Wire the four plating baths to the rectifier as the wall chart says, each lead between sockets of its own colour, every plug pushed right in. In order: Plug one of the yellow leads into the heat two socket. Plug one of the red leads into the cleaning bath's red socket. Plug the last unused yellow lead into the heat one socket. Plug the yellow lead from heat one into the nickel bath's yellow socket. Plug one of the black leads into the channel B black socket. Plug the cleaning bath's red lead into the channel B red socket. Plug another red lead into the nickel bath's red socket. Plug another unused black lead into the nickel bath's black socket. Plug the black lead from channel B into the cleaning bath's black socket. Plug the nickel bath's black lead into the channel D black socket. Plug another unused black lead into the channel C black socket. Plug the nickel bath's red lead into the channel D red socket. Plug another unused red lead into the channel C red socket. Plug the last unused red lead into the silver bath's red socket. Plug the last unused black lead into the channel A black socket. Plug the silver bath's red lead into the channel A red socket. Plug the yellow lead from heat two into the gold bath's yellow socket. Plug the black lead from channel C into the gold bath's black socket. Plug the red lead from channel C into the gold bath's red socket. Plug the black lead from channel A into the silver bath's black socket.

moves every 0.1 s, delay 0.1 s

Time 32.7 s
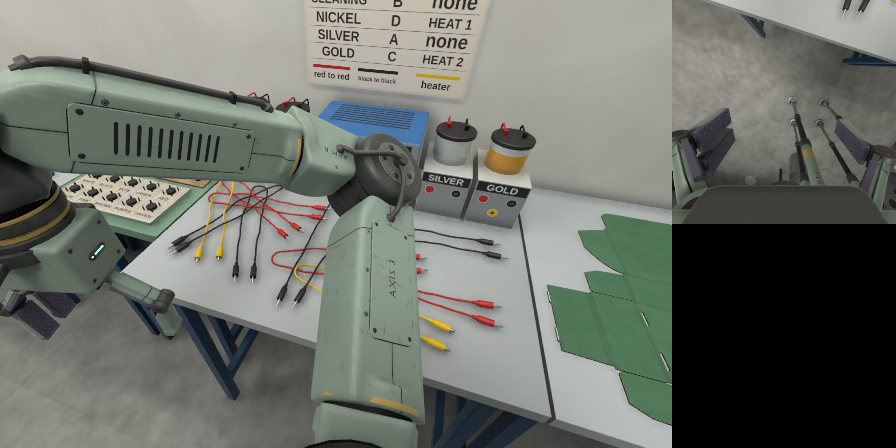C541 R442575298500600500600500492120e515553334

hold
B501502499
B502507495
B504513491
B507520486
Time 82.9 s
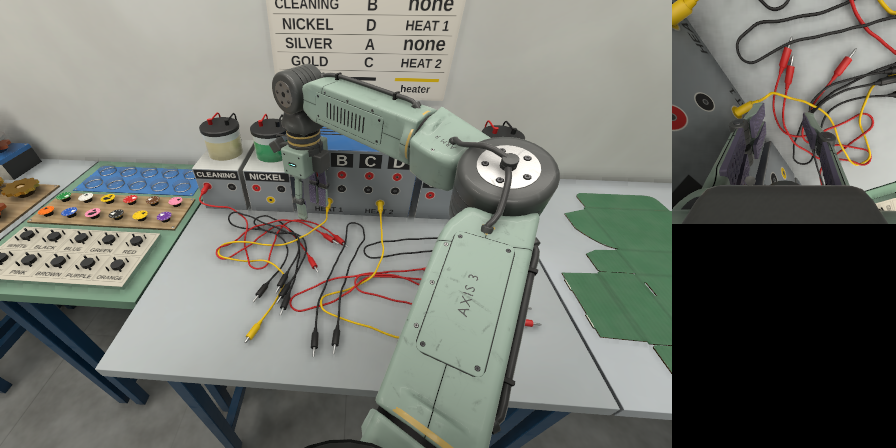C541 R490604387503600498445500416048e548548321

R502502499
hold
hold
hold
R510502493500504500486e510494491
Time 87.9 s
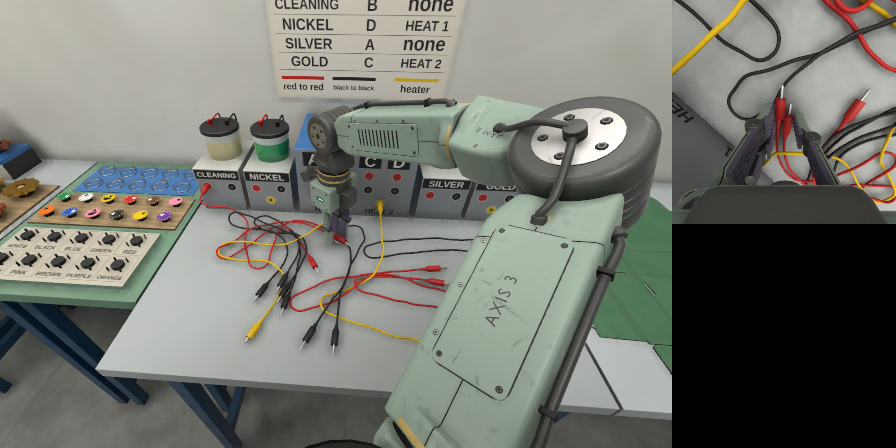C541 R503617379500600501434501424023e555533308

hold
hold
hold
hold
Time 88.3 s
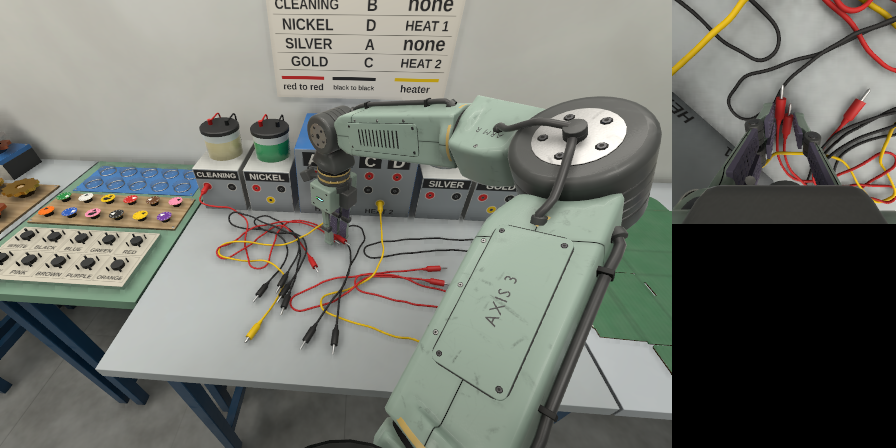C541 R503617379500600501434501424023e555533308

hold
hold
hold
hold
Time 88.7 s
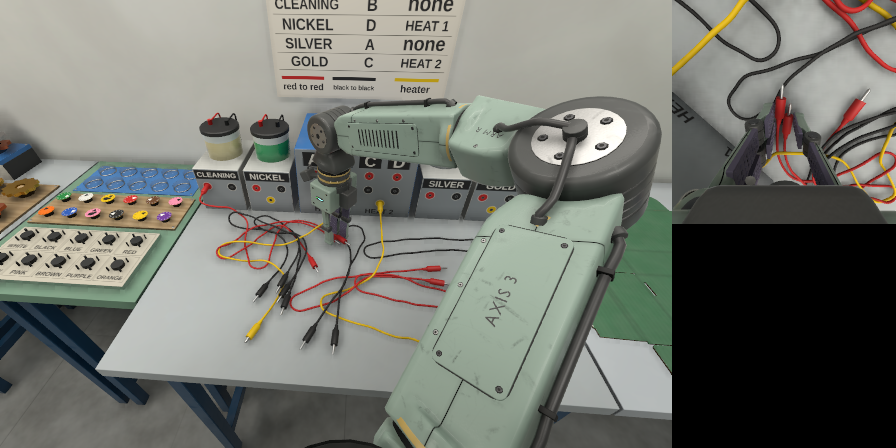C541 R503617379500600501434501424023e555533308

hold
hold
hold
hold
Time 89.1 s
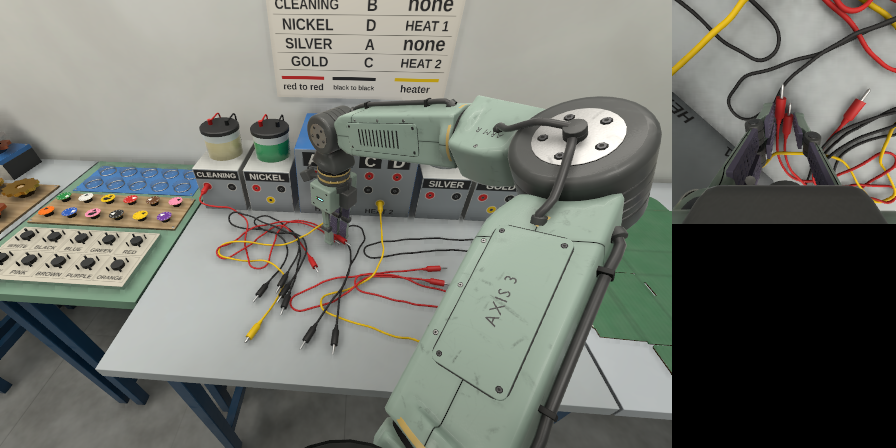C541 R503617379500600501434501424023e555533308

hold
hold
hold
hold
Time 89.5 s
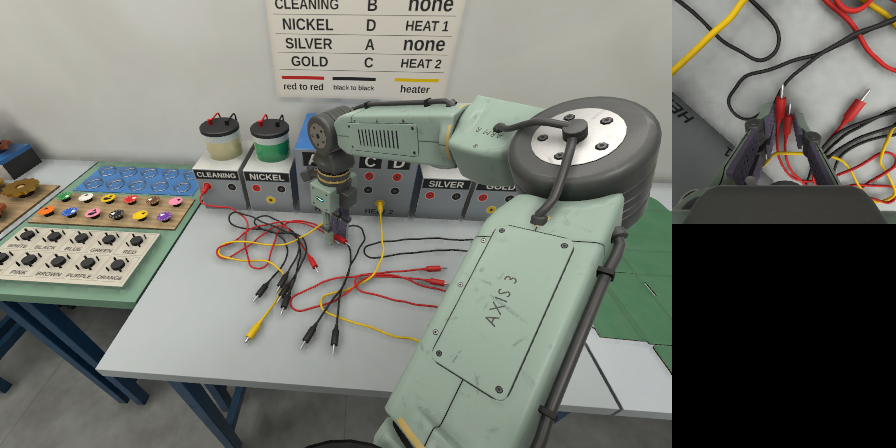C541 R503617379500600501434501424023e555533308

hold
hold
hold
hold
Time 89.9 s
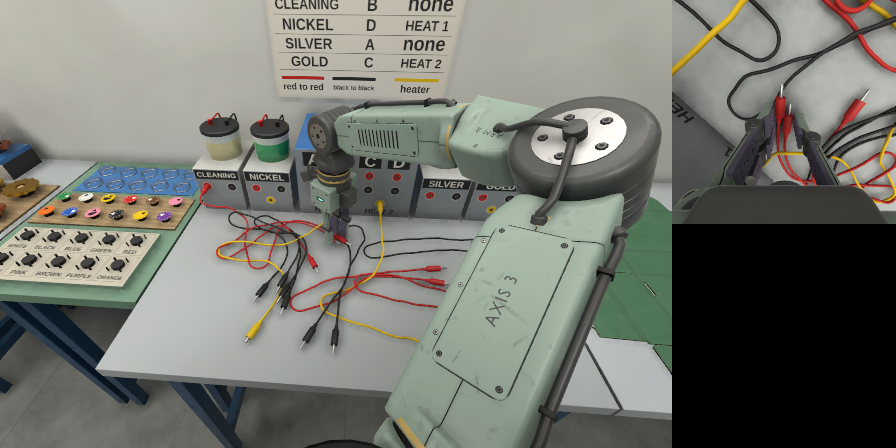C541 R503617379500600501434501424023e555533308

hold
hold
hold
hold
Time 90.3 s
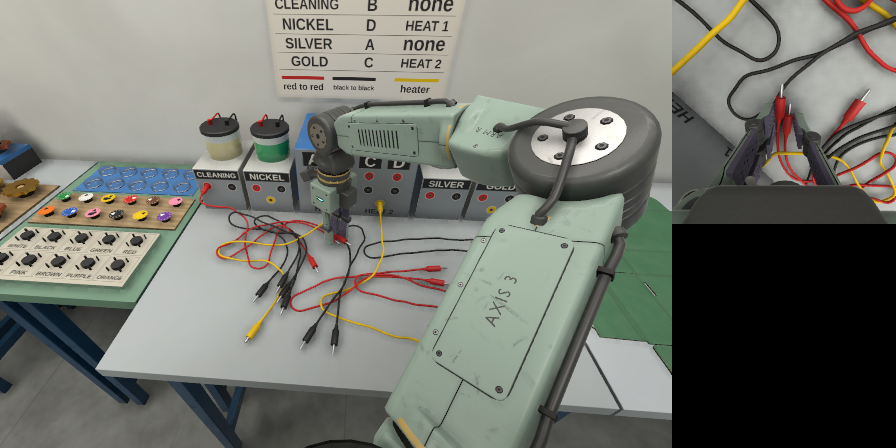C541 R503617379500600501434501424023e555533308

hold
hold
R505502493499494500500e510507496
R512502488499487500500e520513491
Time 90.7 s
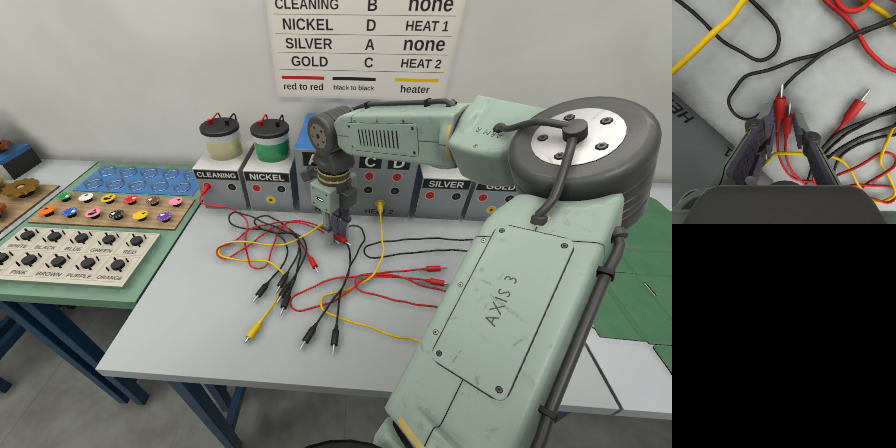C541 R503617379500600501435501424023e555533308

R517501485499484501500e526518488
R518501485499484501500e527520487
R517502485500484500500e525522488
R517502485500485499500e523521487
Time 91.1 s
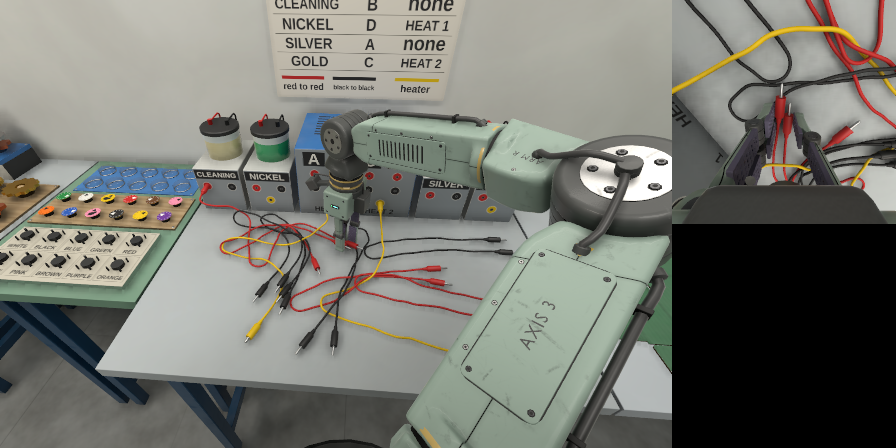C541 R509617373500600501453500412023e564539303

R516502486499487499500
R514503488499490500500
R509503492499494500500
hold
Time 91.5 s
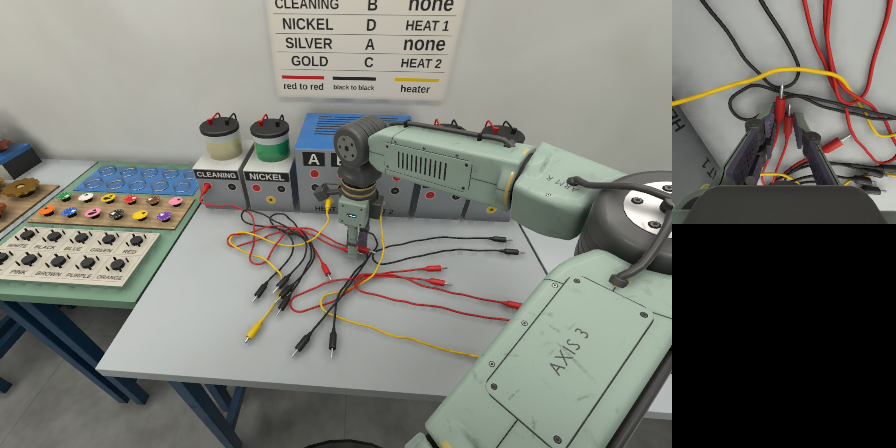C541 R514617368500600501469501405023e571545298

hold
hold
hold
hold
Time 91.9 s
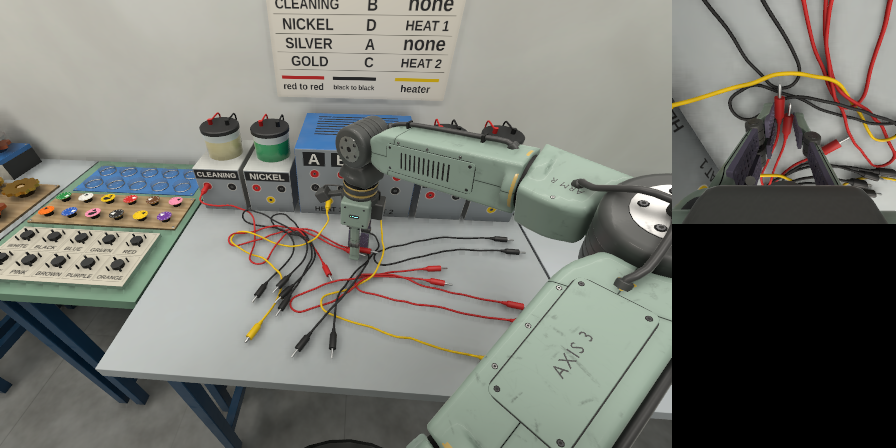C541 R515617368500600501470501405023e572545298

hold
hold
hold
hold
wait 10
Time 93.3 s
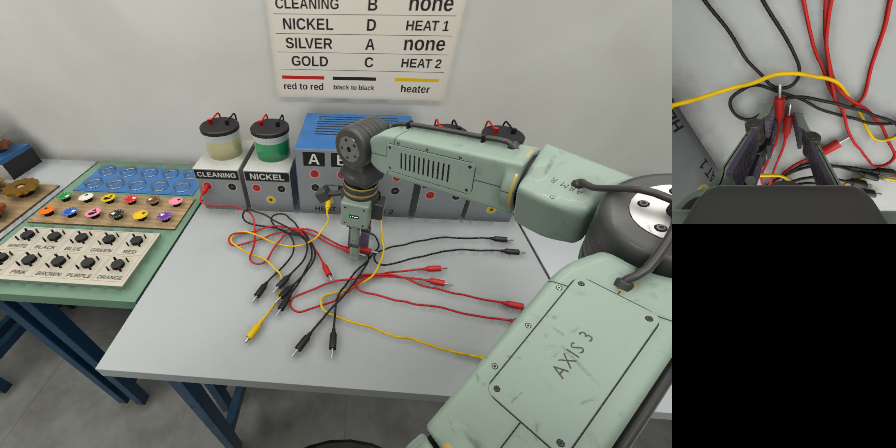C541 R515617368500600501470501405023e572545298

R501502499499500500510
R501502499499500500509
R502502499
R506502499
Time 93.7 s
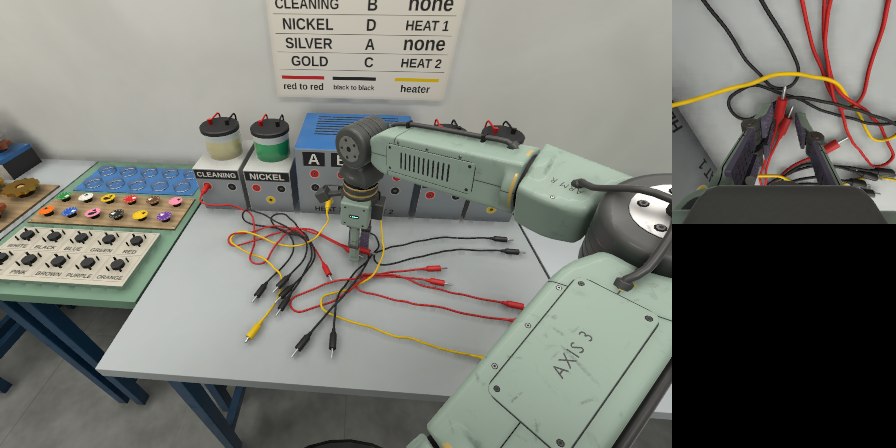C541 R515617367500600501470501405031e572545298

R509500498
R508496498
R503492499e504505498
R494491502e501510505
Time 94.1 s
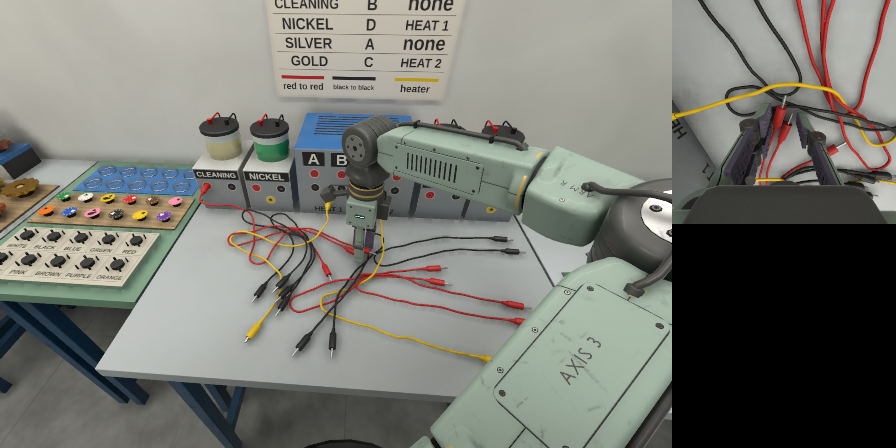C541 R517616367500600500470500405032e573545296

R487495504e495509512
R478500507498500495500
R474502508497500491500
R480501505498500493500
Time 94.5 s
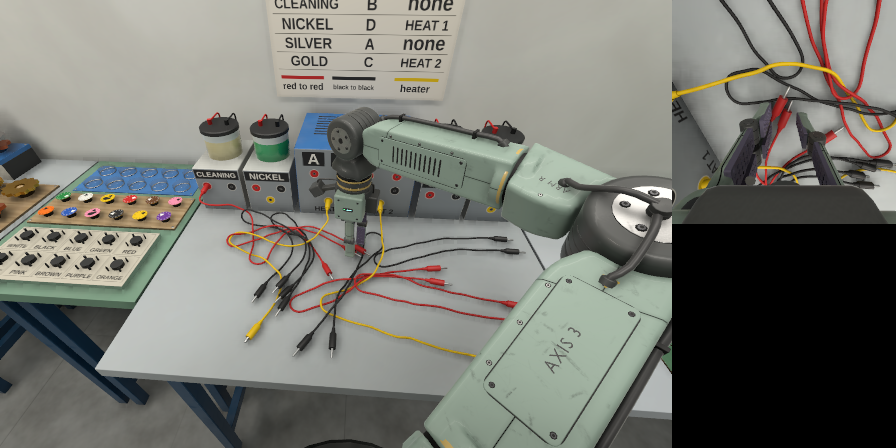C541 R511614369504600499470500405032e570547300

hold
R500500500
hold
hold
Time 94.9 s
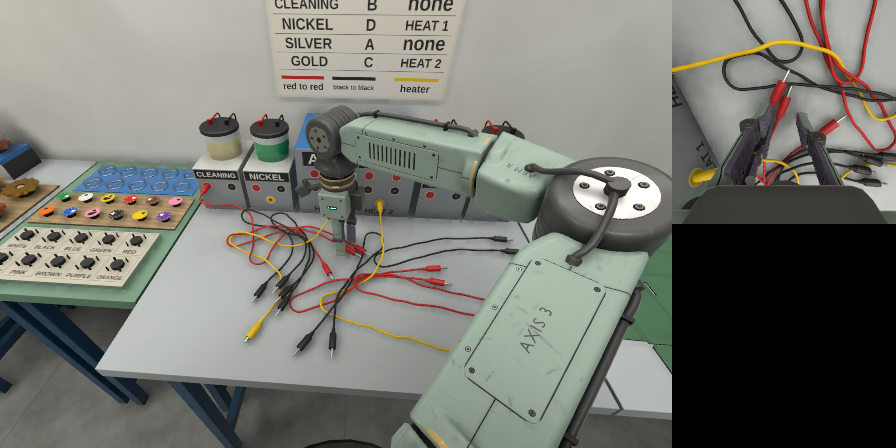C541 R507614370508600497470500405032e565546306

hold
hold
hold
R500500502500505500488
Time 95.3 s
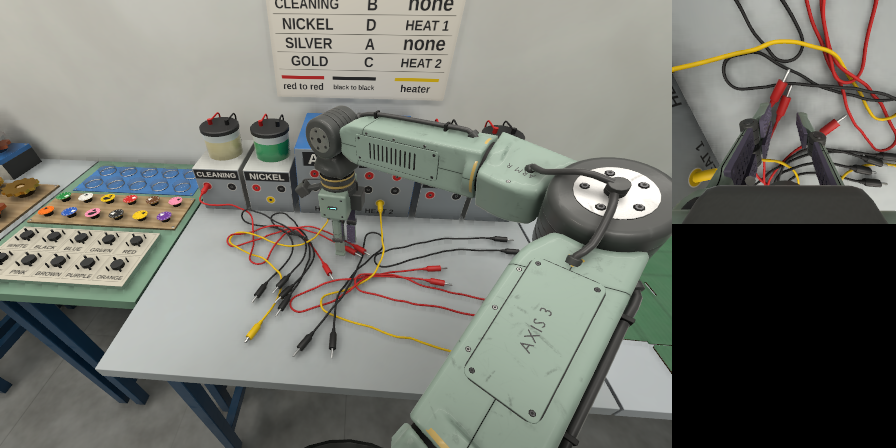C541 R507615370508600498470500405032e565546306

R500501504500510500500
R499501506500512500500
R499501506500511500500
R499502503500507500500
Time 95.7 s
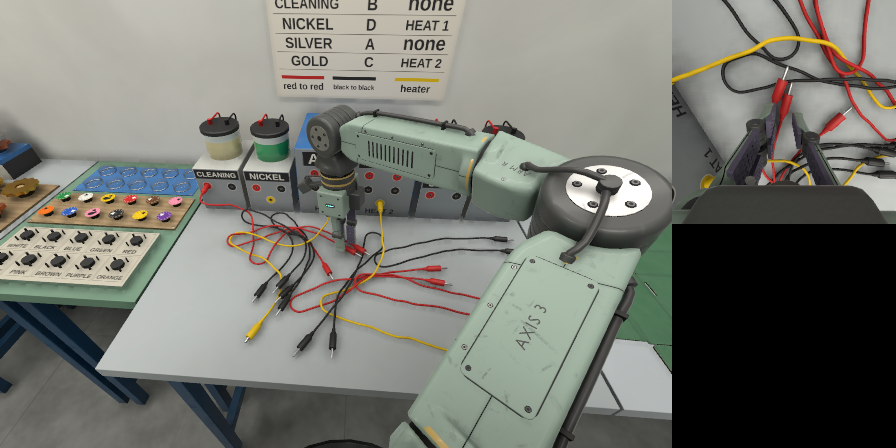C541 R507615371507600496458500409020e564546307

R498503500
R495503495
R490501490500500500506
R487501486
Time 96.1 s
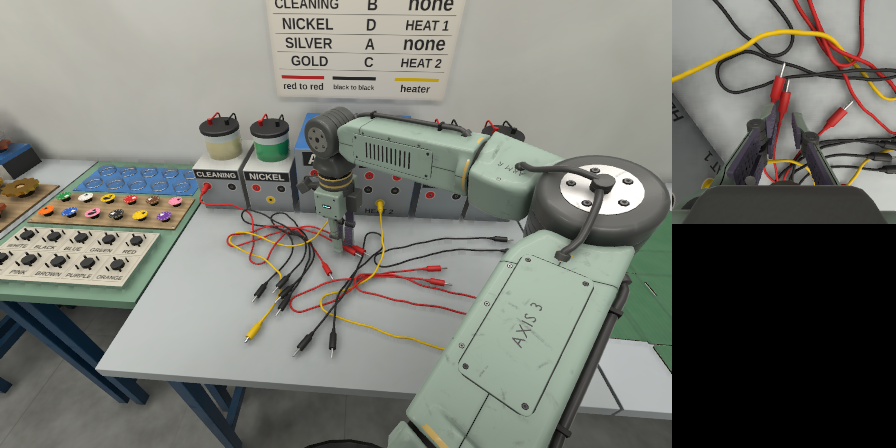C541 R506616371507600496454500411020e563547308

R487501486e498494499
R492502490
hold
hold
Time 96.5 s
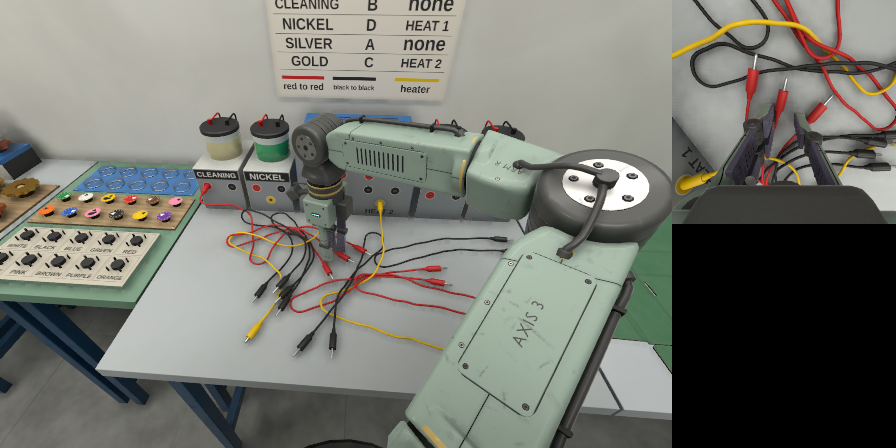C541 R502616366508600496454500411026e563545308

hold
hold
hold
R499486500500499500500
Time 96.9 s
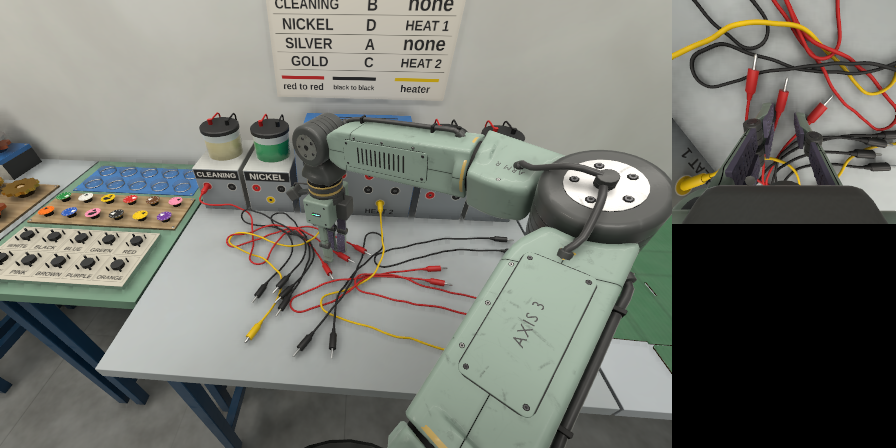C541 R502616366507600496454500411026e563545307

R495473499500497500522
R483469497501494501500
R471475494501491503500
R464479493501488504500e488493507
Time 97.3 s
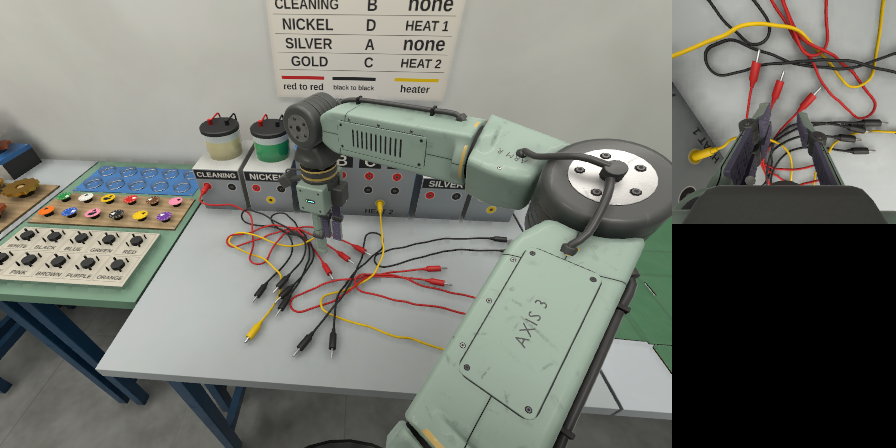C541 R497607365506600497459500409037e562542307

R466481493501484504500e491505511
R478488496500469503500e497520513
R491496499499452502500e502526511
R499500501499443501500e503522508
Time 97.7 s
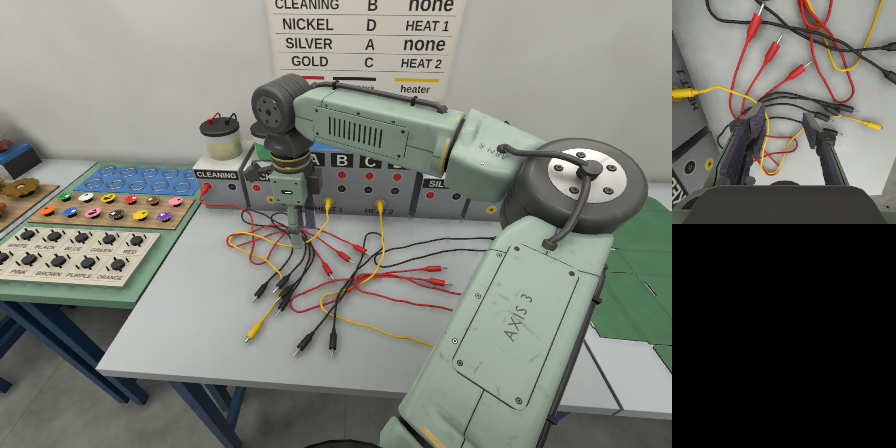C541 R486600363502600499493500400048e558544311

R500500500499442501500e502512504
R500500499499442500500e501509503
R500501500499442500500
R500501500499441500500e500514505
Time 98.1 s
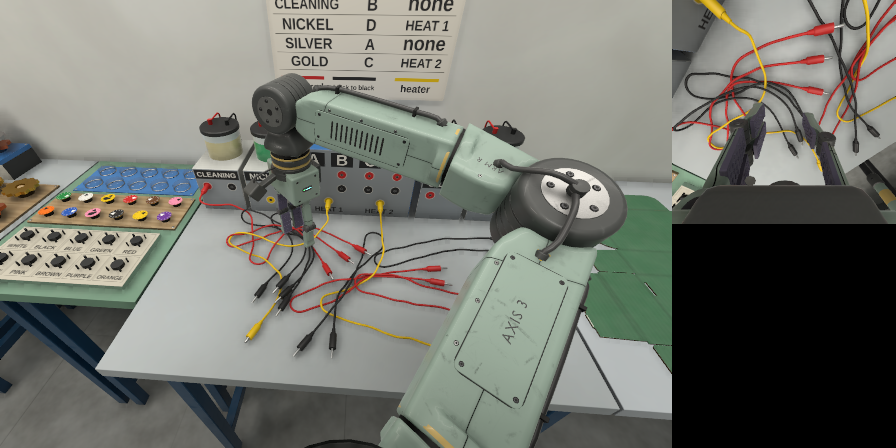C541 R486600363502600500569499427048e559550313

R500500501499443500500
R500500500499442500500e499506503
R500500500499442500500e499504502
R501500500499442500500e500494498
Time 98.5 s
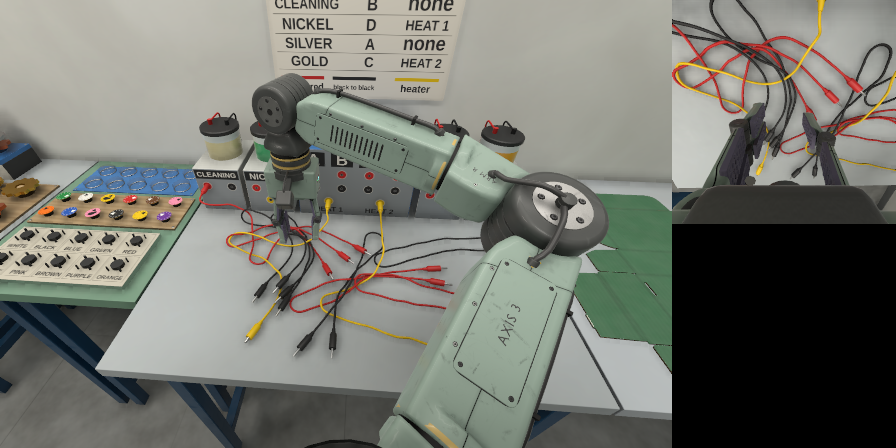C541 R486600363502600499600498502048e559556315

R500500500499442500500e500496499
R500500500499441500500
R499500500499441500500e499498500
R500500500499441500500e499496499
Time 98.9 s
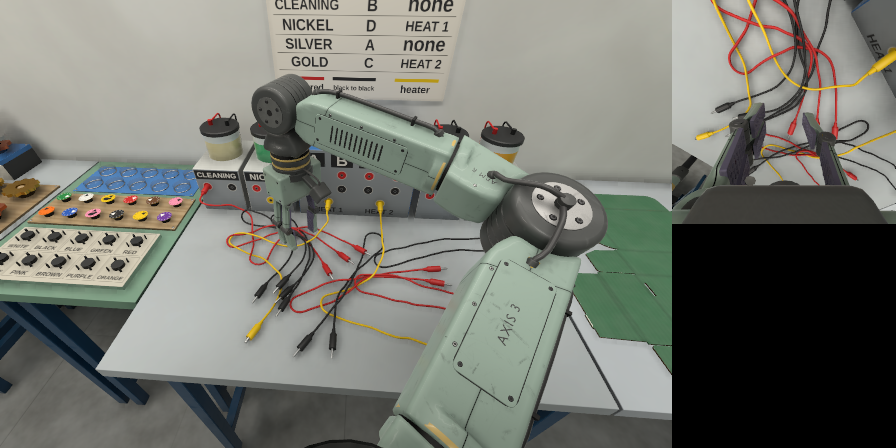C541 R486601363502600499567499574048e559556315

R501499500499441500500e500501500
R500500500498440501500e501499499
R500501501499441500500e500497499
R500500500499441500500e500503501
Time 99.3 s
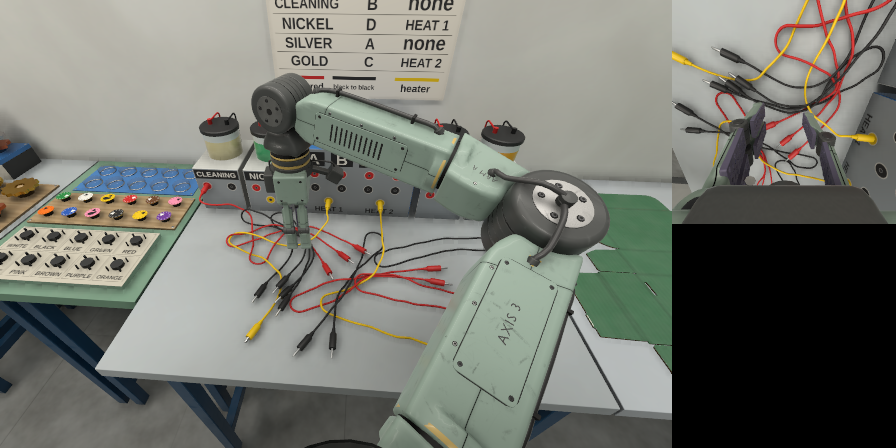C541 R486600363502600499490501599048e559555315

R500500499499441500500e500499500
R500500500499441500500e501498499
R499500499499446501500e500504501
R490504494499462502500
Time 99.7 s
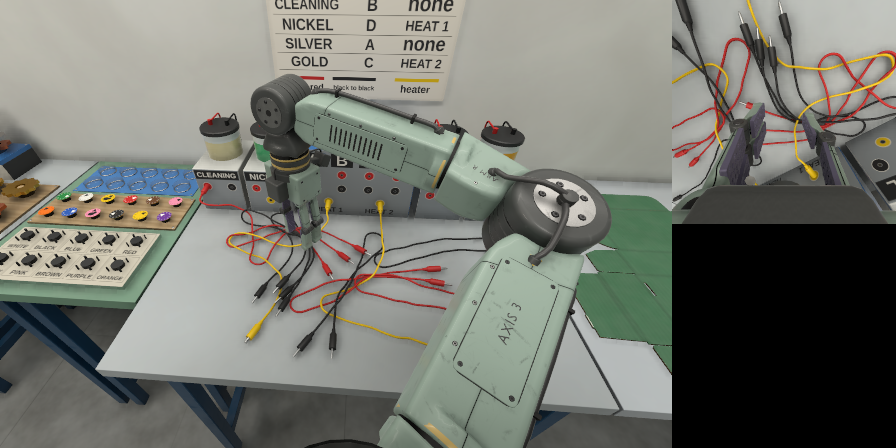C541 R486600363502600500420502560048e559555315

R484507490500480502500
R485508489501492501500
R492509492
R498507496
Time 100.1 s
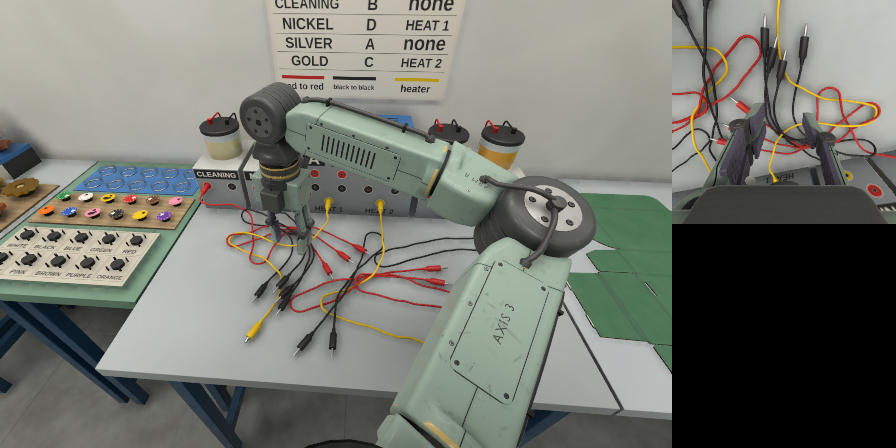C541 R481603360501600500406500535048e558558317

hold
R500501500
hold
hold
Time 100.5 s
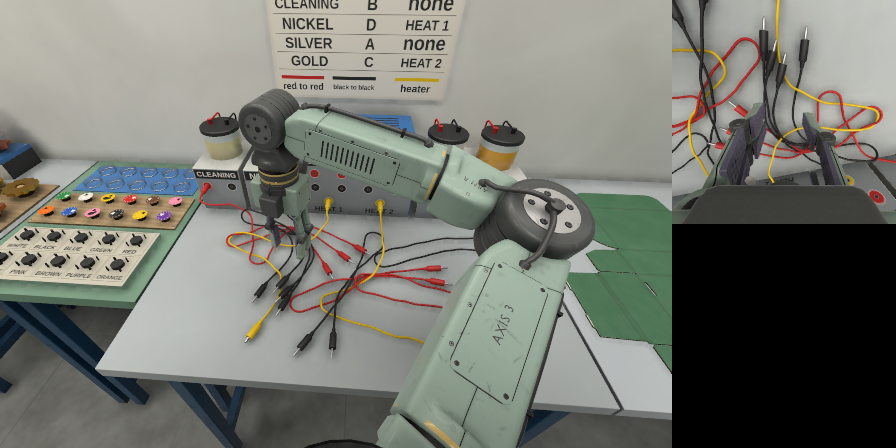C541 R481604359500600500407500536048e559559317

hold
R497496487499502500500e502494497
R493493474499504501500e504493495
R492491466499505501500e505493494
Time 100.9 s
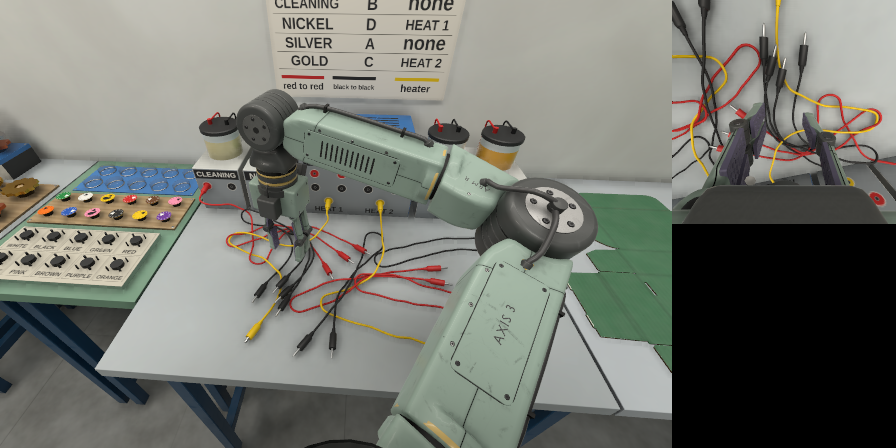C541 R480603356500600499407500537048e559558316

R492492466499505501500e504495495
R492493467498505501500e503493495
R492494467498504501500e502494496
R492501469498504500500e501496498
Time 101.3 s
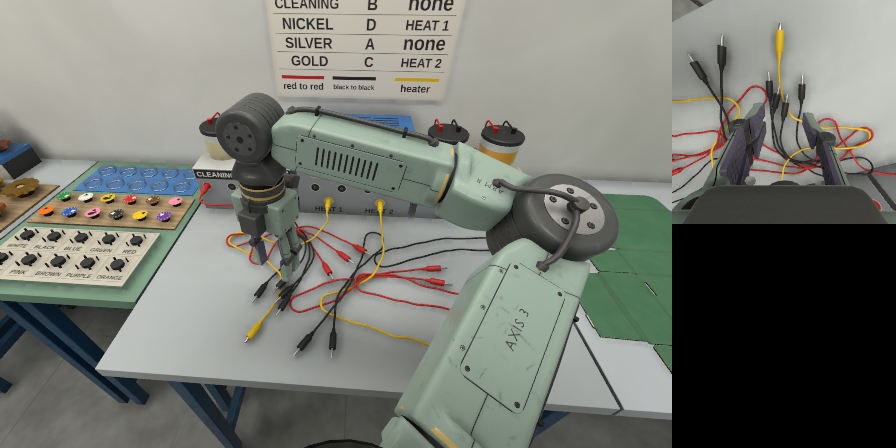C541 R476600342499600498410499544048e561555314

R491509473498503500500
R493513481
R496511490
R498506496
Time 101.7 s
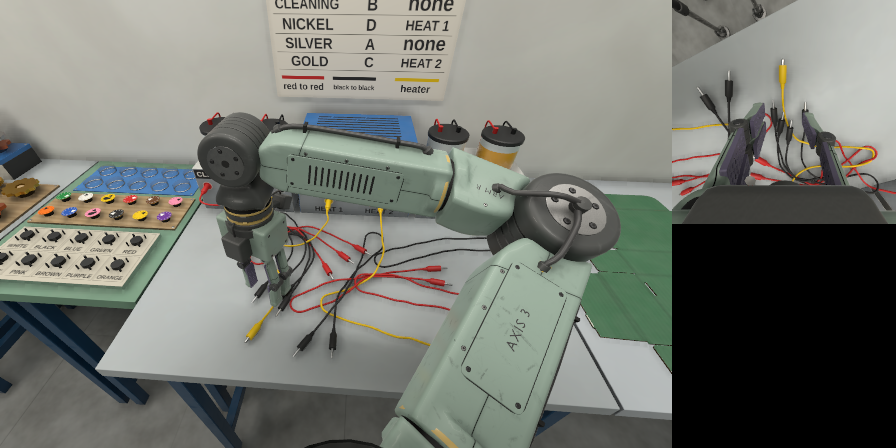C541 R473604333499600497412500547048e561555314

R499503498
hold
hold
hold
R497507495500500500470
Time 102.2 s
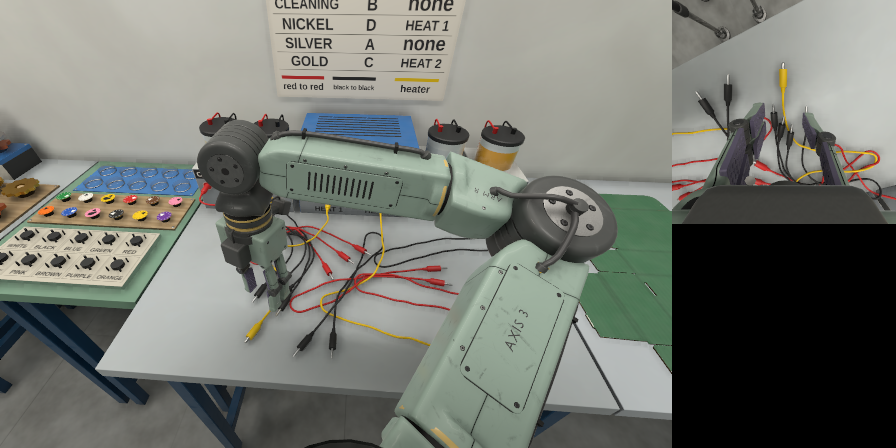C541 R473605332498600497412500547048e561556314

R495514489
R494518486e500504502
R495518487e501503501
R495518488500501501500
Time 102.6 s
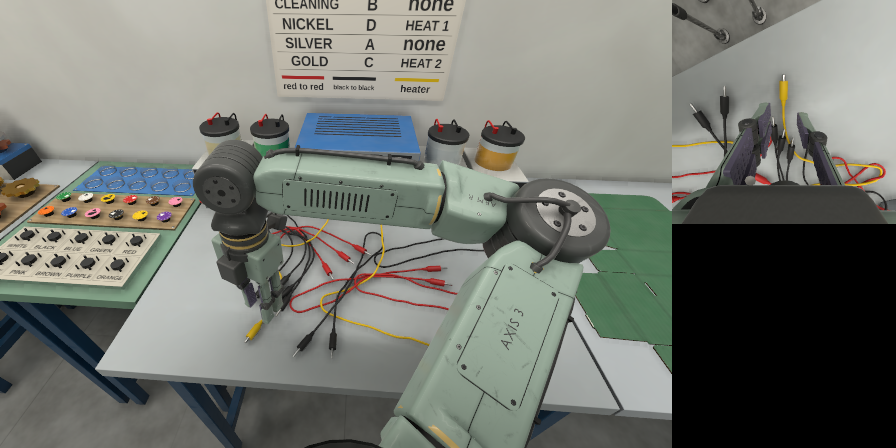C541 R471610328498600497412500547029e560558315

R496519490
R497515494
R499509497
hold
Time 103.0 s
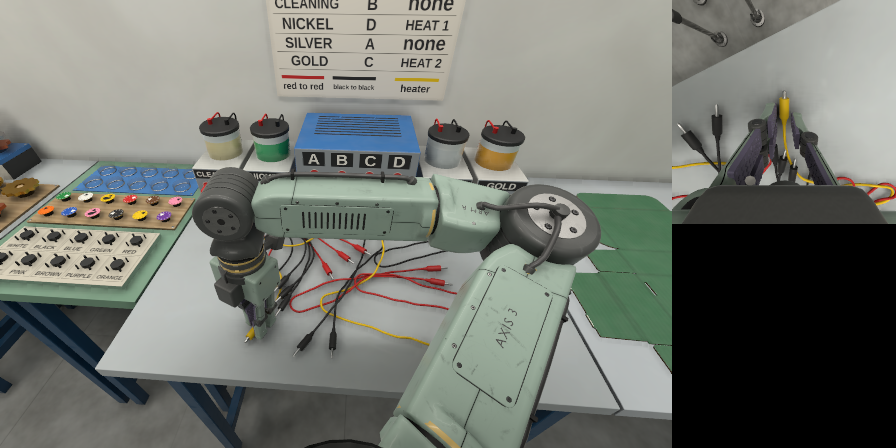C541 R469617324498600497412500547018e560560316

hold
hold
R500500500500500500482
hold
hold
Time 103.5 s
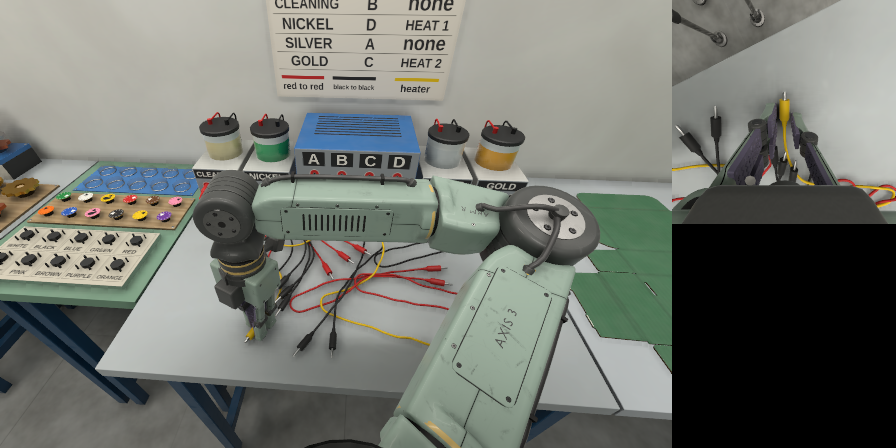C541 R469617324498600497412499547017e560561316

hold
hold
hold
hold
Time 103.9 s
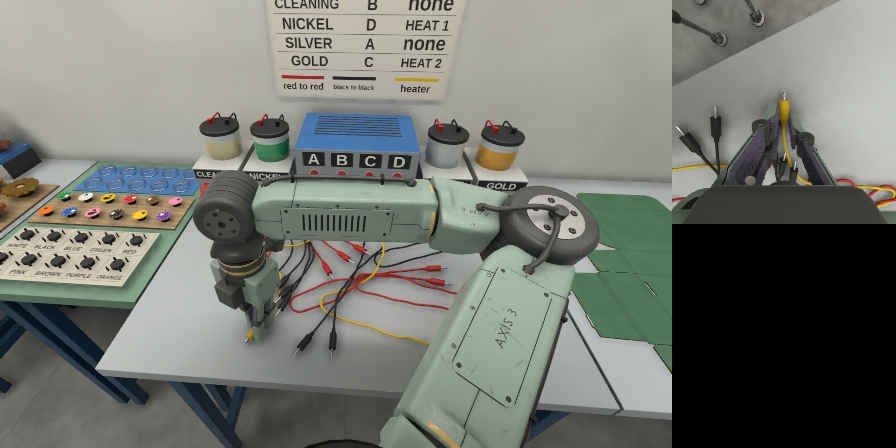C541 R469617324498600497412500547011e560561316

hold
R500486504
R497473507500501500500e495485500
R482469509500507500500e481477508
